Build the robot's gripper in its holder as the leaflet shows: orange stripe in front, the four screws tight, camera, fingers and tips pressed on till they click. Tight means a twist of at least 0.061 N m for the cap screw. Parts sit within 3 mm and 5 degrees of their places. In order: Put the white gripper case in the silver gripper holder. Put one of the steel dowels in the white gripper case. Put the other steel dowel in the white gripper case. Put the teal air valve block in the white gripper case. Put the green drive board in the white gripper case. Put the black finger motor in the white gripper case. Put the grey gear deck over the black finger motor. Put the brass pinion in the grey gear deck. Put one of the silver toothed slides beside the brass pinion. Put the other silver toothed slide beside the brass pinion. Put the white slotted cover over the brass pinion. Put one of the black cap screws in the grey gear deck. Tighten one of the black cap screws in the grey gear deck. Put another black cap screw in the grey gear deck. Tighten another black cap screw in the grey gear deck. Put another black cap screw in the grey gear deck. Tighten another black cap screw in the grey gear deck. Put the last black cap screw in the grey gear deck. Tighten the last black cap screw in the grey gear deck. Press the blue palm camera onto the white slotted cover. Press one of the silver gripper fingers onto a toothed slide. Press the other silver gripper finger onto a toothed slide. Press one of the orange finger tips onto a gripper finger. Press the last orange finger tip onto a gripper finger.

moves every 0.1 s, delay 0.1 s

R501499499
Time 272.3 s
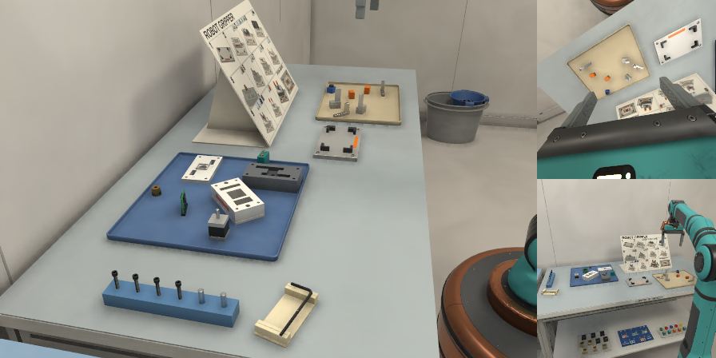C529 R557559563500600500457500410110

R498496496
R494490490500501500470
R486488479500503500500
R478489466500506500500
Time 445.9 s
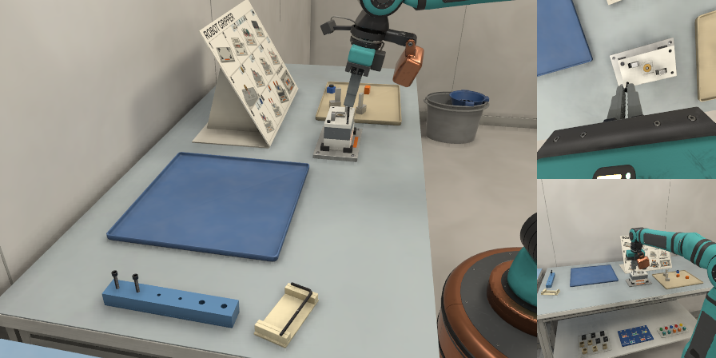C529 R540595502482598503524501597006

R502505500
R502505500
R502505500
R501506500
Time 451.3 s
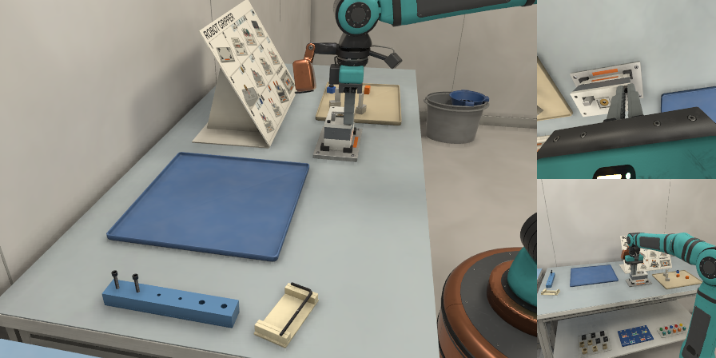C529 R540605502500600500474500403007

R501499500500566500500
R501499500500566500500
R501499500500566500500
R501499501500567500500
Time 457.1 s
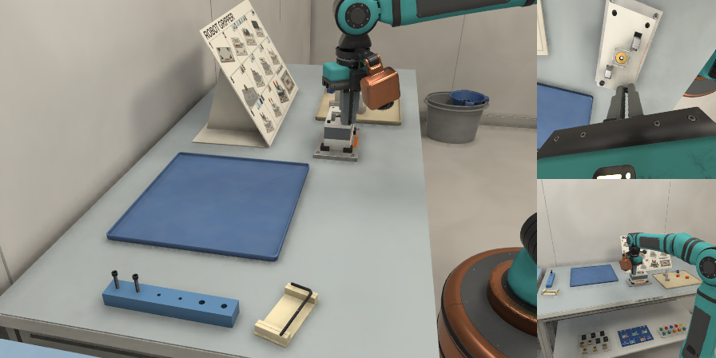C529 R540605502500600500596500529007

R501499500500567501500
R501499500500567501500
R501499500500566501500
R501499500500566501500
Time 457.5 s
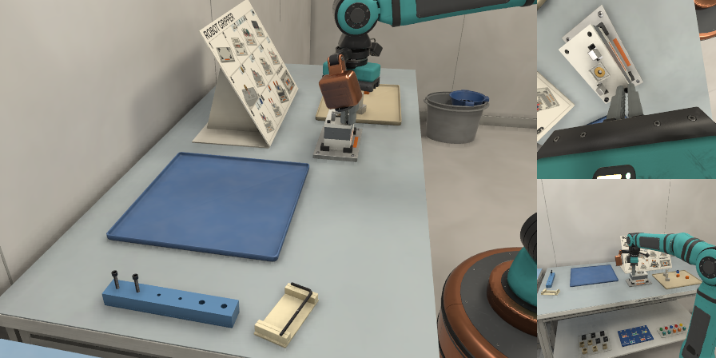C529 R540605502500600500582500442007

R501499500500566501500
R501499500500566501500
R501499500500566500500
R501499500500566500500
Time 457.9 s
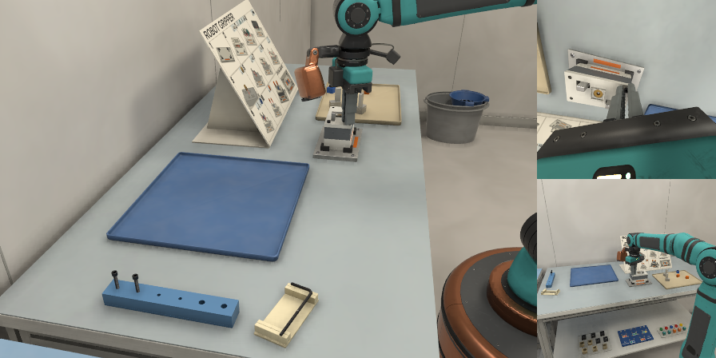C529 R540605502500600500515500401007

R501499500500567500500
R501499500500566500500
R501499500500566500500
R501499500500566500500
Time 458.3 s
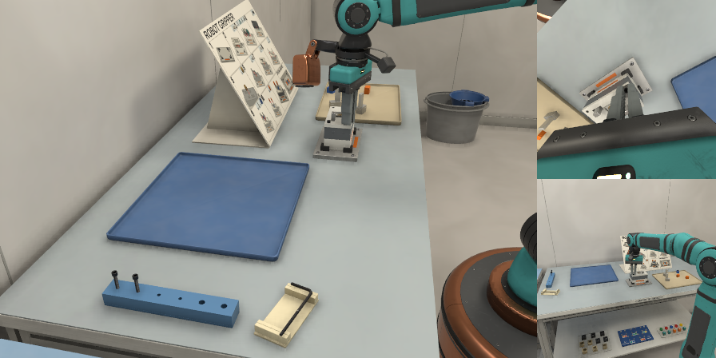C529 R540605502500600500438500421007

R501499500500567500500
R501499500500566500500
R501499500500566500500
R501499500500566500500
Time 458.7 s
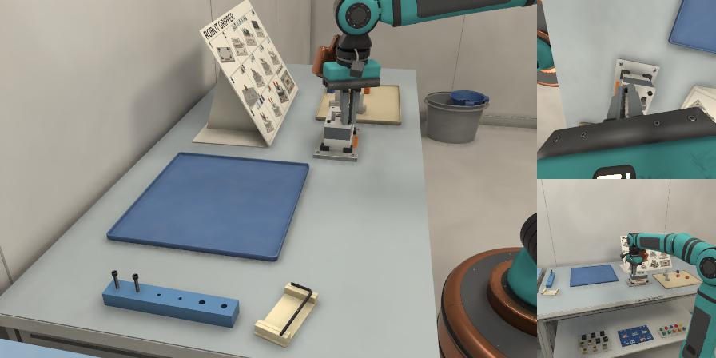C529 R540605502499600500400499490007

R501499500500567500500
R501499500500566500500
R501499500500566500500
R501499500499566500500
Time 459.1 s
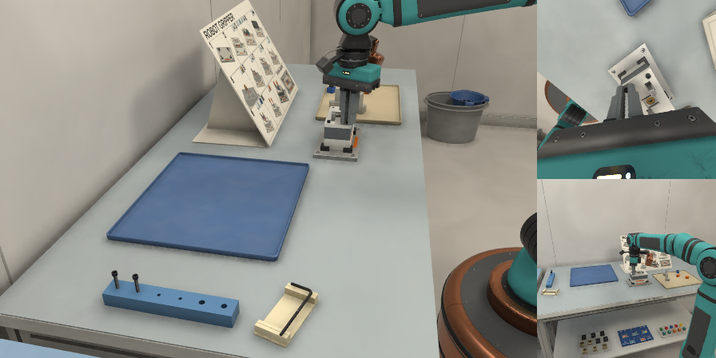C529 R540605502499600500424499565007

R501499500499556500514
R501499500499535500504
hold
hold
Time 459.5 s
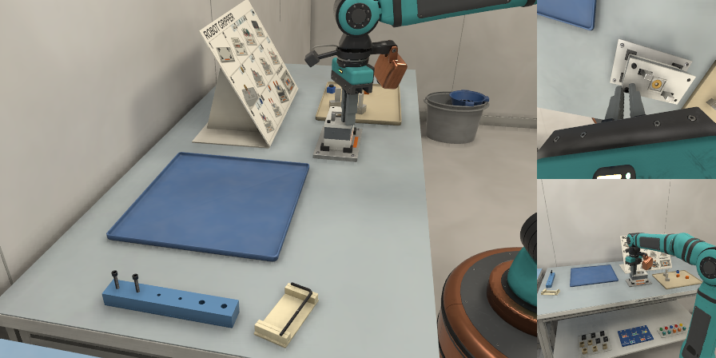C529 R540605502499600500475500597011

R502498500500490500500
R502498500500469500500
R501499500500448500500
R501499500500437500500
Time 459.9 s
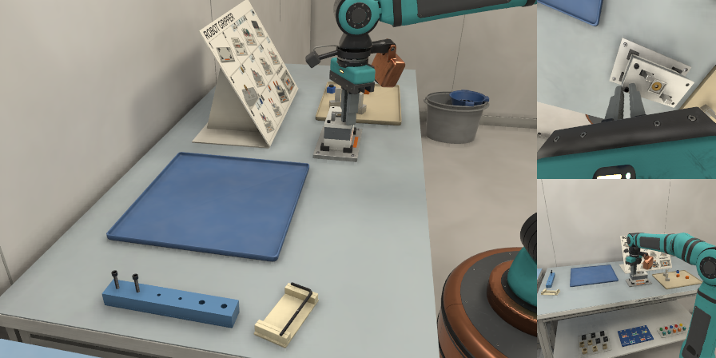C529 R540605502500600500457500590011

R501499500501434500500
R502499500501434500500
R501499500501433500500
R501499500500433500500
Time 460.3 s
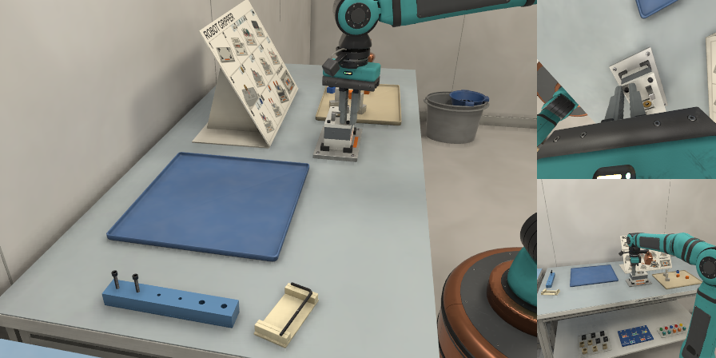C529 R540605502500600500405500532011

R501499500500433500500
R502498500500434501500
R502499500500434501500
R501498500500434501500
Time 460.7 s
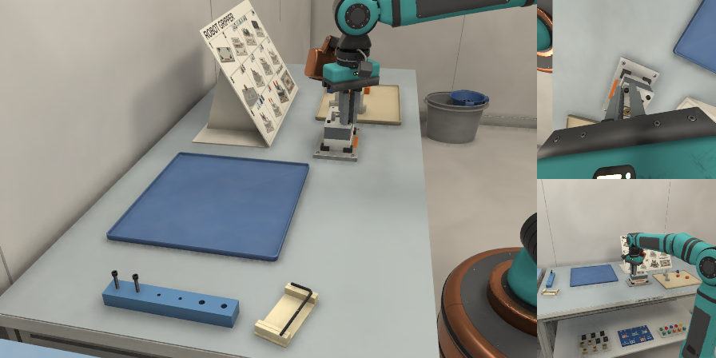C529 R540605502500600500412500453011

R501499501500434500500
R501499501500434500500
R501499500500434500500
R501499500500434500500
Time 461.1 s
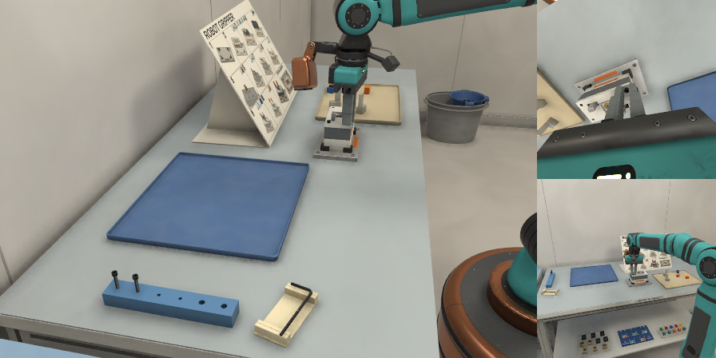C529 R540605502500600500473500404011

R501499500500434500500
R501499500500434500500
R501499500500433500500
R501498500500433500500
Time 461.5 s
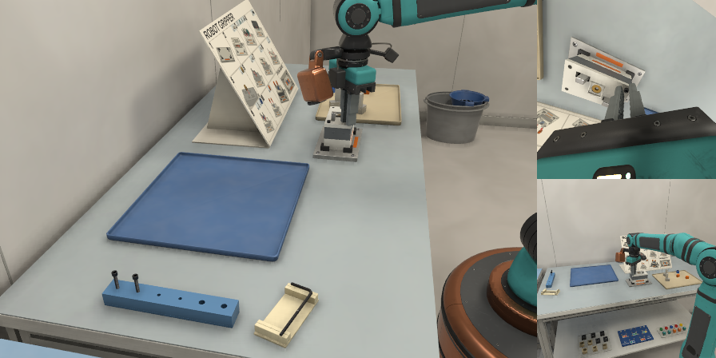C529 R540605502500600500551501414011

R501499501500434500500
R501499500500434500500
R501499500500434500500
R501498500500434500500
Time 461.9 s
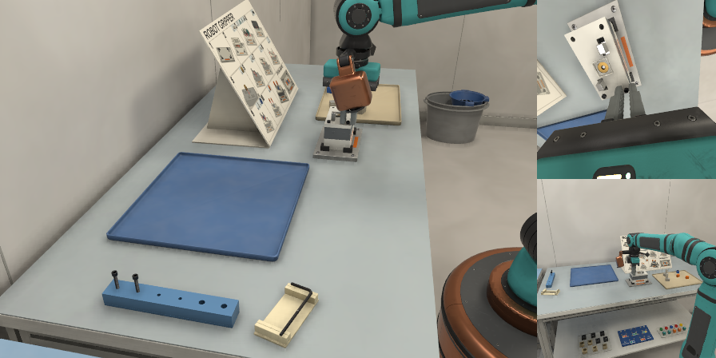C529 R540605502499600500595501469011

R501498500500434499500
R501499500500434499500
R501499500500433500500
R501499500500434500500
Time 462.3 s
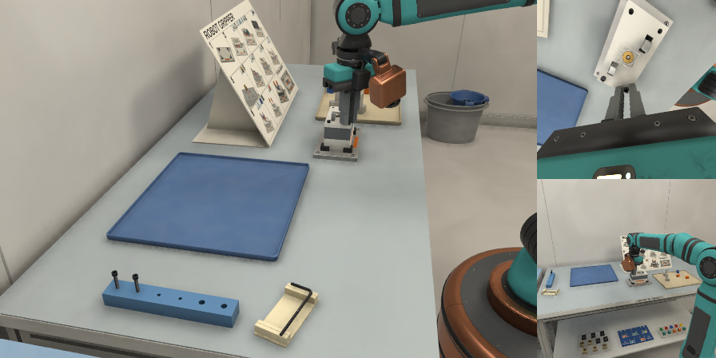C529 R540605502500600500583500556011

R501499500501435500500
R501499500501452500500
R501499500501474500489
R502499500500492500500
